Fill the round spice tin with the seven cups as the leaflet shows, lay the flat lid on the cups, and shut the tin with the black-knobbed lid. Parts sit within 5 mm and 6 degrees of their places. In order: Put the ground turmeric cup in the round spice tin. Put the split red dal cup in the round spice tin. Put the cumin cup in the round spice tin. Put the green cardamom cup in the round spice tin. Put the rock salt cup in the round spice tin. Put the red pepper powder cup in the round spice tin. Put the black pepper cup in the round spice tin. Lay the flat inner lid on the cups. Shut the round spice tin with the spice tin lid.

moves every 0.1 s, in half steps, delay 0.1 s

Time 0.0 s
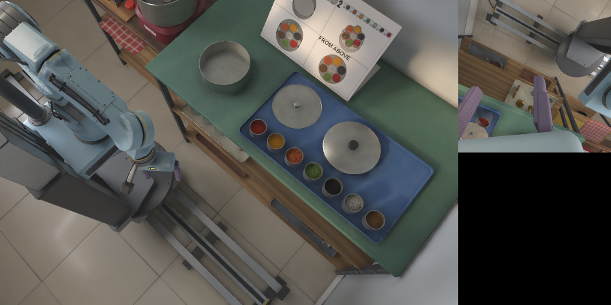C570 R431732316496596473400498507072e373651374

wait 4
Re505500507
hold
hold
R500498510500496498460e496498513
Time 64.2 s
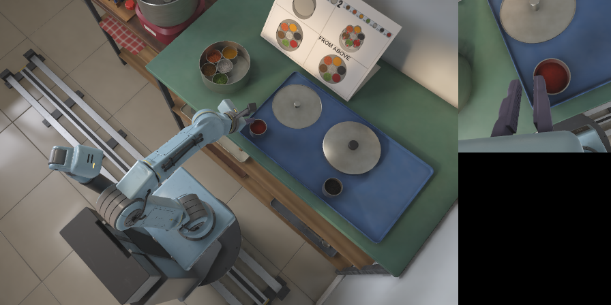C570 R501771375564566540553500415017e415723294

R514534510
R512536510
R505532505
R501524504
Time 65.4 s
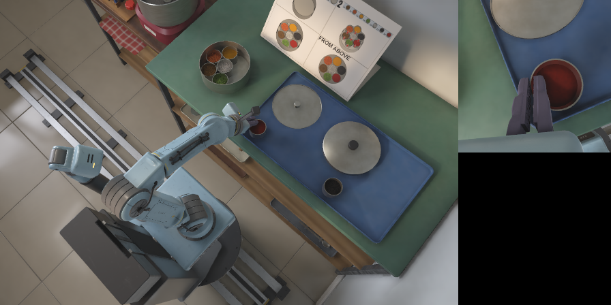C570 R504781377564566540553500415005e419722299

hold
hold
hold
R500488500
R500474500
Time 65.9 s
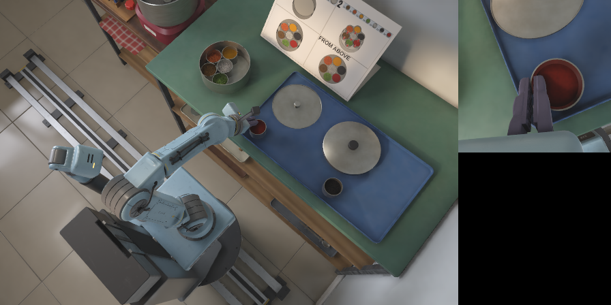C570 R504781377564566540553500415004e419722299

R500450500500504500500
R501432504500510500500
R495422523500520500500
R489430544500528500500
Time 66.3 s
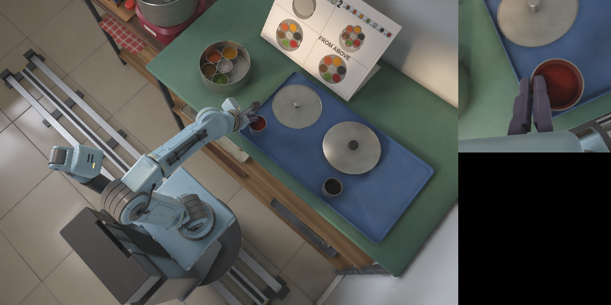C570 R504771377565566538550500413004e418722297

R482452566500532500500e532490552
R479474576502534500500e571486552
R479490576502532500500e593486550
R480496568500528500500
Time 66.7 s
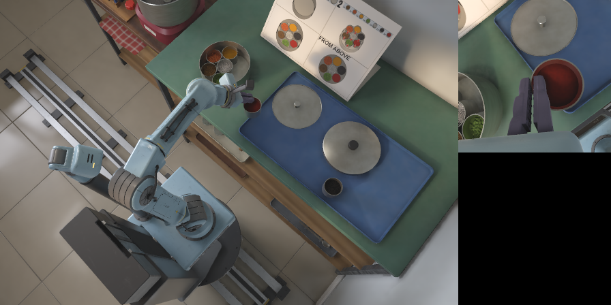C570 R500760390572566522529501404004e426720307

R481498562500526500500
R483498561500526498500
R483500561502526498500
R483502561500524500500
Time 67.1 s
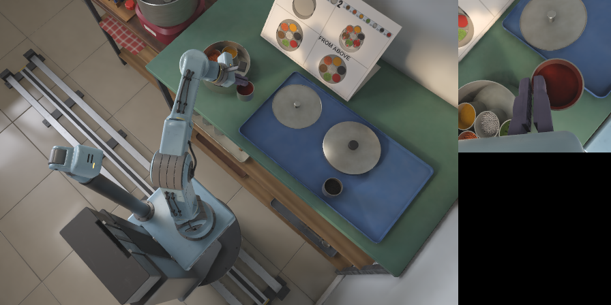C570 R496759404575566508509501400004e452720319

R481502562500524500500
R482504564500524500500
R483506559500522498500
R484508553500518498500
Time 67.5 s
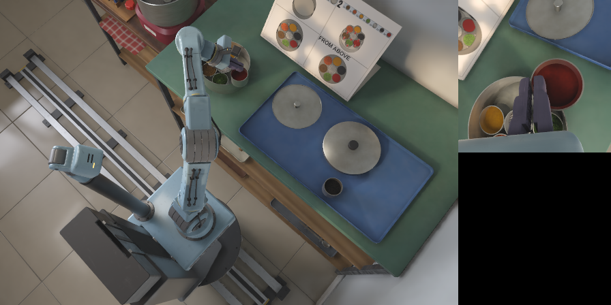C570 R493759418575566494490503401004e465727340

R487506536500512500500
R492506524500506500500
R498504510
R499502504
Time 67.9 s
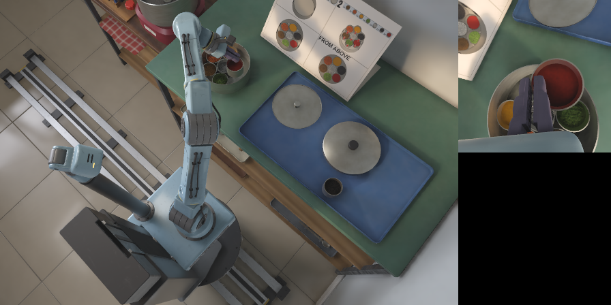C570 R490761427574566487480503402004e464733352

hold
hold
R504510499
R506520501
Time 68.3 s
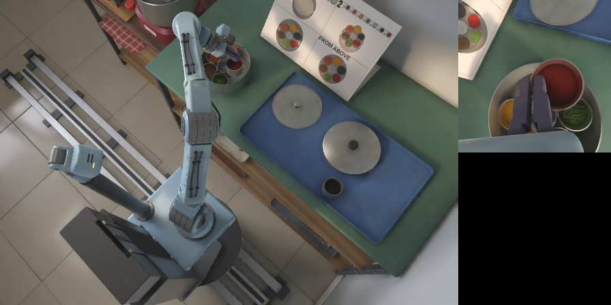C570 R490761427574566487480503402004e463733353

R506532501
R502540500
R502540498e519508503
R500536498e517508505
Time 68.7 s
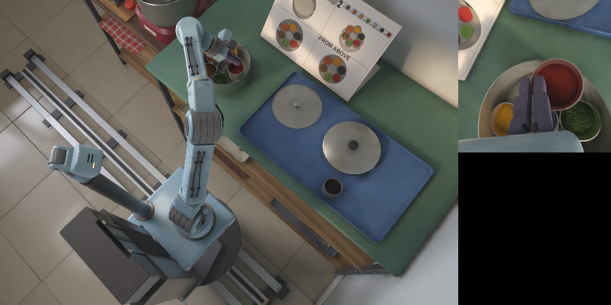C570 R491769427574565487480503402004e466734353

R500534500e513506506
R498534500
R500532498
R497528496
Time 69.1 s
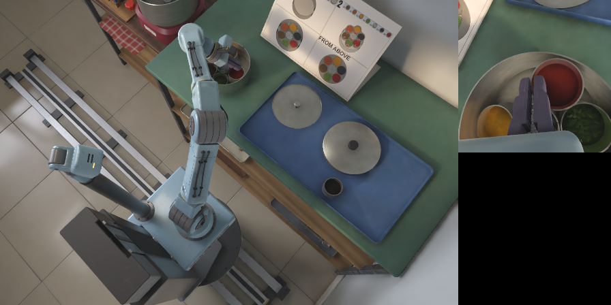C570 R491776427574565487480503402004e469735354

R499524496498502500500
R500518498
R500510498
hold
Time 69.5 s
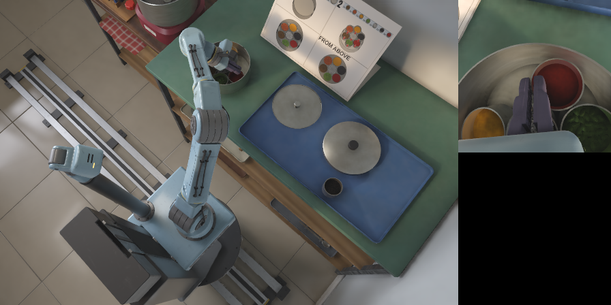C570 R490781427574565486480502402004e470736354

hold
hold
R500500500
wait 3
R500500500500500500510
R500500500500500500508
hold
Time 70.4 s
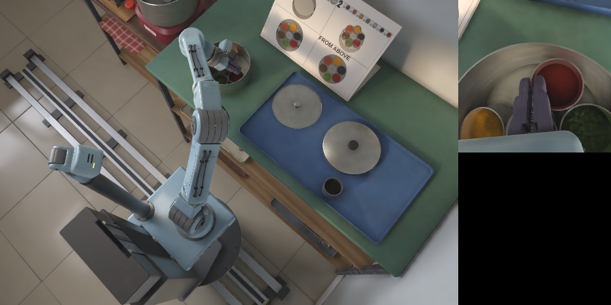C570 R490781426574565486480502402005e470736354

hold
R500496500
R500486498
R501470496
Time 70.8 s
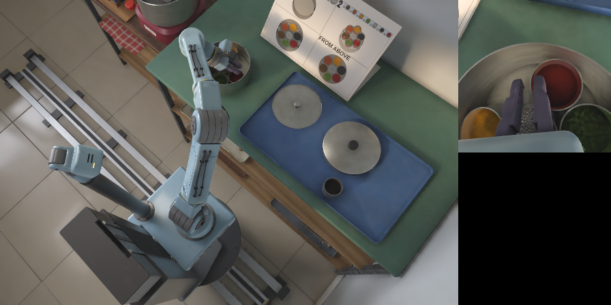C570 R490780427574565486480502402014e470736354

R501450496
R508440487
R522448462
R540464435500500502503e505468430
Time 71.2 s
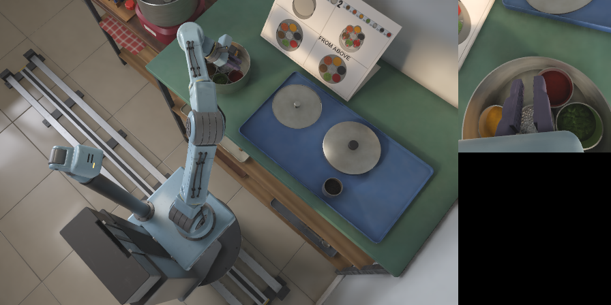C570 R491771425574566486480502402014e467733351

R550482417e507466414
R555494410501502504500e496468410
R556498406e480468408
R556500406501502504500e464470414
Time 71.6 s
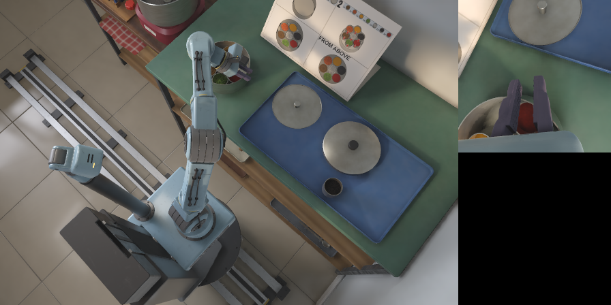C570 R501766409573567486479502402017e467726334

R557500408501502504500
R557500410501502504500
R555500408501502504500
R555500408501502506500
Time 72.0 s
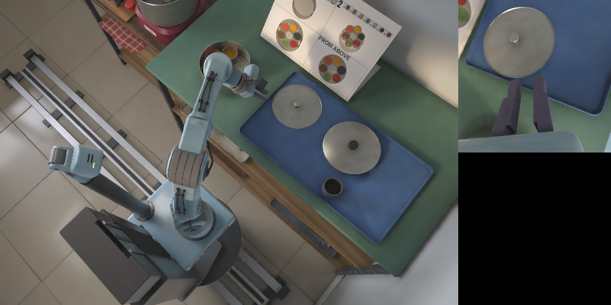C570 R514766388571569485478502402017e456721318

R557500408
R557500410501502504500
R557498408501502504500
R558500408501502504500
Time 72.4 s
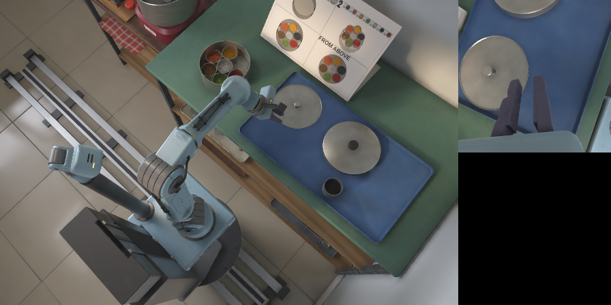C570 R525766368568571484477501403017e440719313

R556500406501502504500
R556500406501502504500
R557498408501502504500
R558500408501502504500
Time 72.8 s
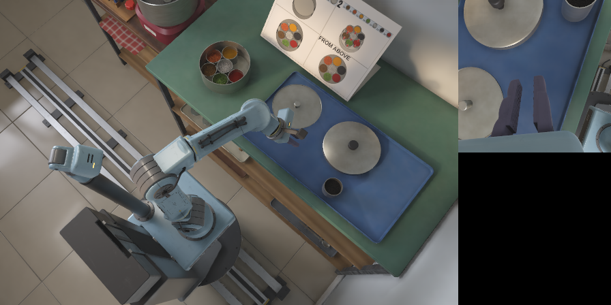C570 R538766348566573484475501403017e437719312

R557502410501502504500
R557504408
R553508415500502502500
R547512422500502502500
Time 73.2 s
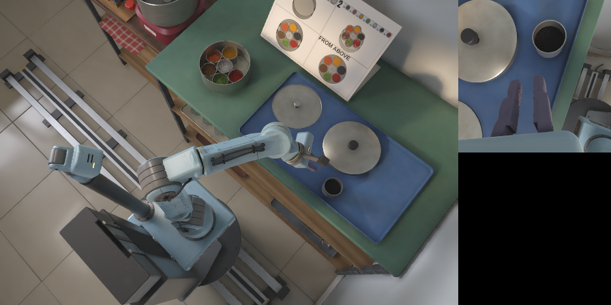C570 R550767328564575483474500403017e441719310

R537514438
R527512455500500502500
R518510471
R511508482
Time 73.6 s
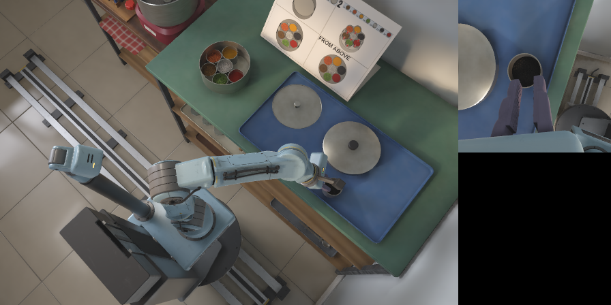C570 R558769314562576483473500404017e447719308

hold
hold
hold
R506510499
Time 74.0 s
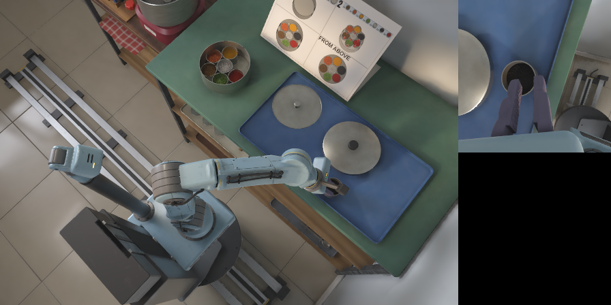C570 R560770312562577483473500404017e449719308

R512522496
R516536496
R514542498
R508536501
